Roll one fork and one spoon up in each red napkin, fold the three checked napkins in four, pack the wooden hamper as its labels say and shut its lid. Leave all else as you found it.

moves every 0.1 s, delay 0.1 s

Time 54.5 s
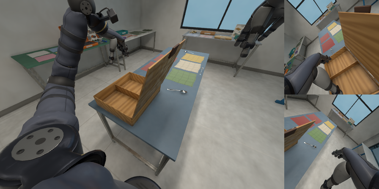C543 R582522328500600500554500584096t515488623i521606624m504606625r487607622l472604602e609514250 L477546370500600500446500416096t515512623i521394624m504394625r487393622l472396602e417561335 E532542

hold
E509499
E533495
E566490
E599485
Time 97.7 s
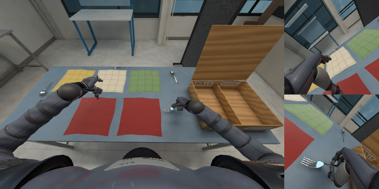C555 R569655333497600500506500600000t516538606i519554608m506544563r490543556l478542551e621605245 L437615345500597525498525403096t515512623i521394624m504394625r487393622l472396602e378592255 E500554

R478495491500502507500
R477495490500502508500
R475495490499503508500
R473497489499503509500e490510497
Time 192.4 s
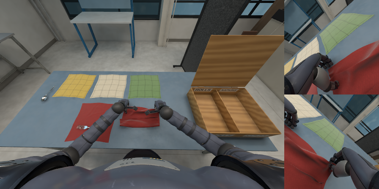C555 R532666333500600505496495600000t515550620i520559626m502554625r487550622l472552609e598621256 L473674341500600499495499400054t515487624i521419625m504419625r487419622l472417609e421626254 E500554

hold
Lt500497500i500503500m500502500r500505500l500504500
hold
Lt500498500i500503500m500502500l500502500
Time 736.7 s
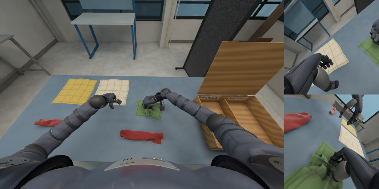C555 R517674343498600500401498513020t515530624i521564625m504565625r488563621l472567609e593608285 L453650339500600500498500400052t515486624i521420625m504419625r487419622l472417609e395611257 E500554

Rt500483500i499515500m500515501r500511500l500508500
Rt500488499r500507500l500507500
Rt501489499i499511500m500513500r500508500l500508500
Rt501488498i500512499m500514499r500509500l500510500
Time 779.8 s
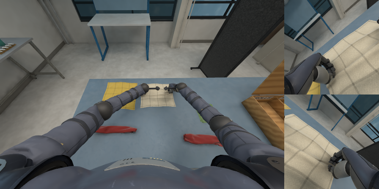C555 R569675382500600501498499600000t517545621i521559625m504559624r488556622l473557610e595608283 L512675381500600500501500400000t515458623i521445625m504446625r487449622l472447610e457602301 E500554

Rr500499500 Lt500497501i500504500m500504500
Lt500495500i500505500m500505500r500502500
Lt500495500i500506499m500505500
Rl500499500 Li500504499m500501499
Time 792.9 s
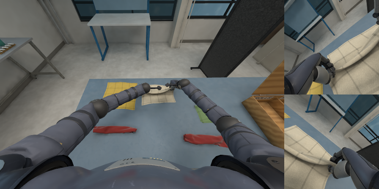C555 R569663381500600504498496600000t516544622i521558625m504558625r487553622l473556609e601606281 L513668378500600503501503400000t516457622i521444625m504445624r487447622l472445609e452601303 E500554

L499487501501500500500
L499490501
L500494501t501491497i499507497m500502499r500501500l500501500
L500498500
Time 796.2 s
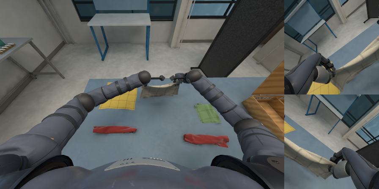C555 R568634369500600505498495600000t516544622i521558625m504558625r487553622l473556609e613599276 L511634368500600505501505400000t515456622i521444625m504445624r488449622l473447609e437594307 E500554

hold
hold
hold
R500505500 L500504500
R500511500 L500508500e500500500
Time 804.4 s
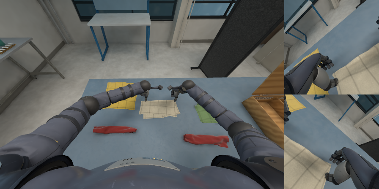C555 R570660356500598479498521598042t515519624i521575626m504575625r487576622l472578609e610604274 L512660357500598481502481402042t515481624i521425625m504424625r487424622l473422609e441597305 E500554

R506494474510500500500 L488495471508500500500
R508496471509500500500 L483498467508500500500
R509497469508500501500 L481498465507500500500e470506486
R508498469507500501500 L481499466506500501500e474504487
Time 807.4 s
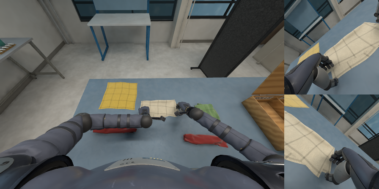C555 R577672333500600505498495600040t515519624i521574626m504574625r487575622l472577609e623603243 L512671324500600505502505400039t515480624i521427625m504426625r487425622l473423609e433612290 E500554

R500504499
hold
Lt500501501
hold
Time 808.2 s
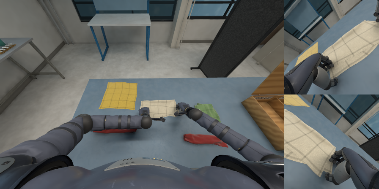C555 R577674334500600505498495600038t515520624i521572625m504573625r487572622l472575609e622603244 L513674325500600506502506400037t515479624i521428625m504426625r488428622l473425609e433613290 E500554

R501503504t501508499r500496500l500496500 L499503504502500500500t501493499i500503500m500502500r500504500l500504500
Rt501507499i500497500m500497500 L499502503t500494499i500504500m500503500
R501502502501500500500t500503500r500496500l500496500 L499502503501500501500t500495500r500504500l500505500
R500502502502500500500t500505499i500497499m500498500r500496500l500496500 L499502504502500501500t500495499i500503499m500503499r500504500
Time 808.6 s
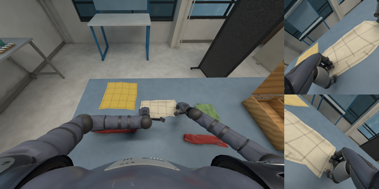C555 R577675334500600505498495600024t516529623i521567625m504570624r487568622l472570609e622604244 L513675325501600507502507400023t516470623i521434625m504430625r488432622l472429609e433613289 E500554

R500502503t500503500i500498500m500498500r500496500l500496500 Lt500495499i500503499m500503499r500504500l500505500
R500502503501500500500t500505499i500497499m500497500 L499502503502500500500i500503500m500503500r500503500
R500502502501500500500l500498500 L499501503
R501502502t500504500i500497500m500498500r500498500l500498500 Lt500498500i500502500m500502500r500502500l500502500
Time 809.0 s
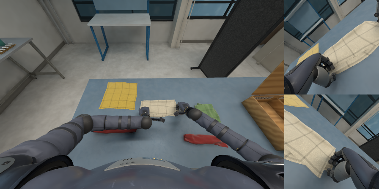C555 R577675335500600507498493600015t516534622i521563624m504566624r487563622l472566609e622604244 L512675326500600510501510400012t516464621i521438624m504434624r488437622l472435609e433613289 E500554

R501501502501501500500 L499501503t500498500i500502500m500502500r500502500l500502500
R500501502t500502500i500498500m500498500r500498500l501498500 L500500503501500500500t500498500i500502500m500502500r500502500l500502500
R499501502t500503500i500497500m500497500r500497500l501497500 L500500503t500498500i500502500m500502500r500502500l500502500
R500501503 Lt500498500i500502500m500502500r500502500l500502500
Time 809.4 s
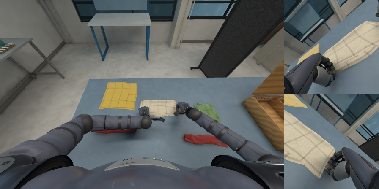C555 R577675336500600509499491600010t516537622i521560624m504565624r487562622l472564609e621605244 L512675327500599510502510401008t516462621i521440624m504436624r488439622l472437609e433613289 E500554

R500501503i500498500m500498500r500498500l500498500 L500500503t500498500i500502500m500502500r500502500
Rt500502500i500497500m500497500r500497500l500497500 Lt500498500i500502500m500502500r500502500l500502500
R500500501 L500500502t500498500i500502500m500502500r500502500l500502500
Rt500503500i500497500m500498500r500498500l500498500 Lt500498500r500502500l500502500
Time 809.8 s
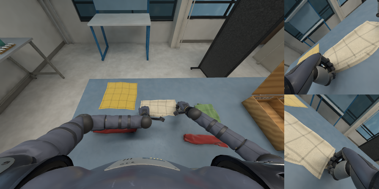C555 R577675337500600509499491600004t516540622i521557624m504561624r487558622l473560609e621605244 L512675328500599511502511401003t516459621i521443624m504439624r488442622l472440609e433613289 E500554

Rt500503499m500498500r500498500l500498500 Lt500497500i500502500m500502500r500502500l500502500
Rt500504499i500497499m500498500r500498500l500498500 Lt500497499i500503499r500502500
Rm500497500r500497500l500497500 Lt500497499m500502500r500502500l500502500
Rt500504499i499496499 Lt500496499i500504499m500502500r500502500
hold
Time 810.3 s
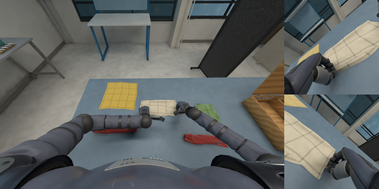C555 R577675337500600509499491600001t516541622i521556624m504558624r487555622l472557609e621605244 L512675328500599511502511401001t516458622i521444624m504441624r488444622l472443609e433613289 E500554

Rt500505499l500499500 Ll501501500
R500501500i500495499m500499500r500499500 Lm500502500r500501500l501502500
R500502501m500498499l500499500 Lt500495499i499505499
Rt501506498i500494498r500498500l500499500 Lr500501500l500501500
Rm500498500l500498500 Lr500502500l500501500
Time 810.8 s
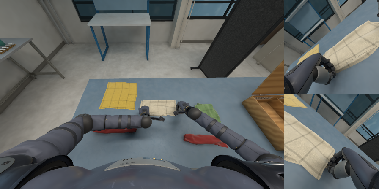C555 R577675337500600509499491600000t515541623i521555625m504556624r487553622l472555609e621605244 L512675328500599511502511401000t516458623i521444625m504443625r488446622l473445609e433613289 E500554

Lt500494498i500506498m500502499l500501500
Lr500502500
R500501501t501508497i500494498m501498499 L500500500t500493498i500507498m500503499l500501500
R500497501 L500497500t500492497e500497504
R500492500 L500492500
R500487500m500498499 L500488501l500501500
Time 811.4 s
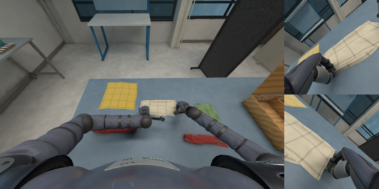C555 R577674337500600508499492600000t516542623i521555625m504555625r487551622l472553609e621605244 L512674328500599511501511401000t516458623i521444626m504444625r488449622l473447609e433612290 E500554

R500485499 L499485500499500500500i499507497
R500483498499499500500e509489504 L499483500498500500500
R500482497e509488504 L499483500498500501500
R499483496498500500500e508490501 L500484501497500500500
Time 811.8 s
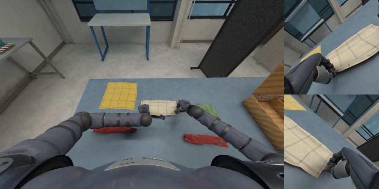C555 R577668337500600508498492600000t516542623i522555625m504555624r487551622l472553609e624602245 L512668328500600509502509400000t516458623i520444625m504444625r488449622l472448609e432611292 E500554

R498485493e506491500 L500484501
R498487493499500500500 L499486501498500500500
R499490493499500500500 L498489500
R499495496499500500500 L499494500499500500500
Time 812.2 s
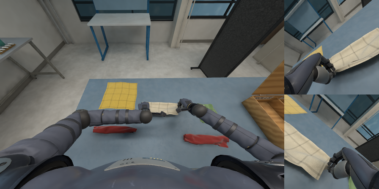C555 R577662334500600506498494600000t516542623i522555625m504555624r487551622l472553609e627598245 L512661328500600506502506400000t516458623i520444625m504444625r488449622l472448609e431609293 E500554

R500498499
hold
hold
hold
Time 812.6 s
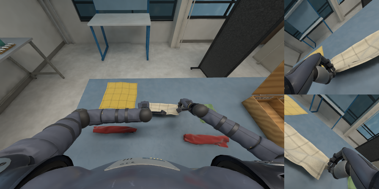C555 R576660333500600505498495600000t515542623i522555625m504555624r487551622l472553609e627597244 L512660328500600505502505400000t516458623i520444625m504444625r488449622l472448609e431608294 E500554

hold
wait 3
R499494501 L499494502
R499487501499500500500 L498488505499500500500
R499481502498500500500 L497482507498500500500
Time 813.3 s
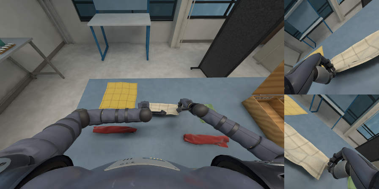C555 R576659333500600505498495600000t515542623i522555625m504555624r487551622l472553609e627596245 L512659328500600505502505400000t516458623i520444625m504444625r488449622l472448609e431608294 E500554

R498478503498500500500 L497480508498500500500e498489510
R498476504498500500500 L498477509498500500500
R499475504498500500500 L498475509498500500500
R500474505497500500500 L499474509497500500500
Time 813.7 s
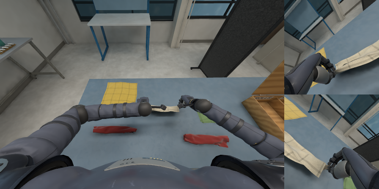C555 R576650334500600503498497600000t515542623i522555625m504555624r487551622l472553609e629593247 L511651332500600502502502400000t516458623i520444625m504444625r488449622l472448609e430604298 E500554

R499473505496500500500 L499473509497500500500
R499474507495500500500 L500474508495500500500
R500475507494500499500 L499474508494500500500
R500476507493500500500 L500476508493500500500e503486511
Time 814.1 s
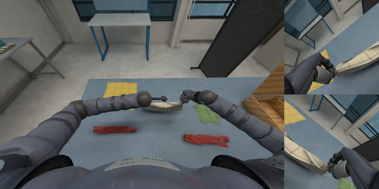C555 R576639337500600497499503600000t515542623i522555625m504555624r487551622l472553609e630590253 L510639335500600497502497400000t516458623i520444625m504444624r488449622l472448609e430600301 E500554

R499478506494500500500 L500478507494500500500
R499482506495500500500 L500481505495500500500
R500485505496499500500 L499484503496500500500
R500491503 L500490502
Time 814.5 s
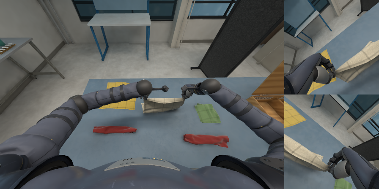C555 R576630339500599488499512599000t515542623i522555625m504555624r487551622l472553609e629589259 L510630338500599488502488401000t516458623i520444625m504445624r488449622l472448609e432595305 E500554

R500497501499500500500 L500497501499500500500
L500500500
hold
hold
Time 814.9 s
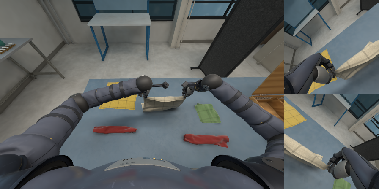C555 R576628340500599486498514599000t515542623i522555625m504555624r487551622l472553609e628589261 L510628338500599486502486401000t516458623i520444625m504445624r488449622l472448609e432594306 E500554

hold
hold
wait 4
R499493498501500500500 L499493498501500500500
R499486497502500500500 L498486497
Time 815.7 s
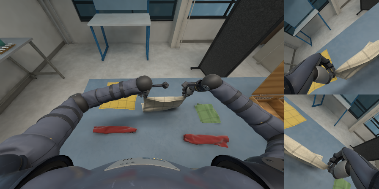C555 R576628340500599486498514599000t515542623i522555625m504555624r487551622l472553609e628589261 L510628338500599486502486401000t516458623i520444625m504445624r488449622l472448609e432594306 E500554

R499481495502500500500 L498481495502500500500
R498478493502500500500 L498479493502500500500
R498476491502500500500 L498477491503500500500
R498476490503500500500 L497476490503500500500e500488507
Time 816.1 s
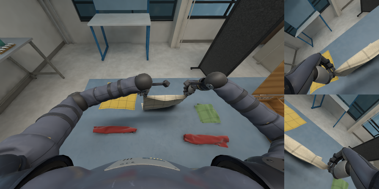C555 R575621338500599489498511599000t515542623i522555625m504555624r487551622l472553609e630586261 L509620336500599489502489401000t516458623i520444625m504445624r488449622l472448609e432592307 E500554

R499476489 L497476489502500500500e498483509
R498477487502500500500 L498476488502500501500e498479511
R498478486 L498477486e499477511
R498479485 L498479485e500477510
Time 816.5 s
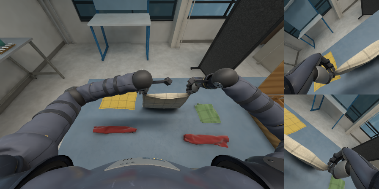C555 R574610333500600493498507600000t515542623i522555625m504555624r487551622l472553609e633582259 L508610332500600493502493400000t516458623i520444625m504445624r488449622l472448609e431585311 E500554

R499480485 L498481484e499477509
R499483484 L499483484e500476509
R499486485 L499486486e499476508
R499489488 L500489488e500480506
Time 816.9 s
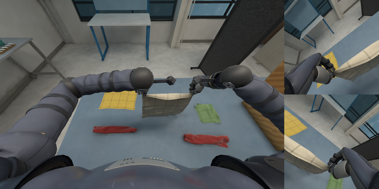C555 R574602327500600493498507600000t515542623i522555625m504555624r487551622l472553609e635577258 L507602325500600493502493400000t516458623i520444625m504445624r488449622l472448609e431575315 E500554

R500494493 L500493493e501489503
R500499498 L500499498e500496501
R499505504 L500505504e496494501
R499510509 L500510509e493490501
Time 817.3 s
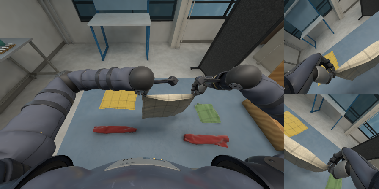C555 R574599323500600493498507600000t515542623i522555625m504555624r487551622l472553609e636575257 L507599322500600493502493400000t516458623i520444625m504445624r488449622l472448609e431570317 E500554

R499514512 L499514512e491487501
R500516513 L499516513e491487501
R500518515 L499516515
R500518517 L499517517
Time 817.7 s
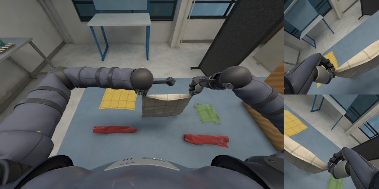C555 R573604328500600493498507600000t515542623i522555625m504555624r487551622l472553609e634578258 L507604326500600493502493400000t516458623i520444625m504445624r488449622l472448609e428564317 E500554

R499519518 L499519519
R499519520 L499520520
R499520521 L499519521
R499519522 L499520522
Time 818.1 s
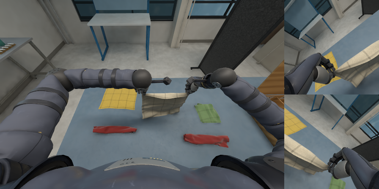C555 R573611334500600493498507600000t515542623i522555625m504555624r487551622l472553609e631584261 L507611333500600493502493400000t516458623i520444625m504445624r488449622l472448609e427567316 E500554

R499520523 L500520523
R499520523 L500520523
R499520522502500500500 L499520522501500499500
R499520522 L499520521502500499500
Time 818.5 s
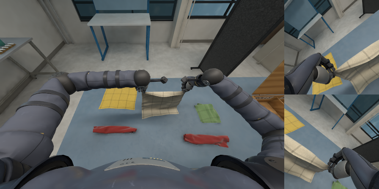C555 R573621345500600492498508600000t515542623i522555625m504555624r487551622l472553609e626590266 L507621344500600492502492400000t516458623i520444625m504445624r488449622l472448609e427571315 E500554

R500520521502500500500 L499520521503500500500
R500519520503500500500 L499519521503500500500
R499518519503500500500 L500518519503500500500
R499517518503500500500 L500517518
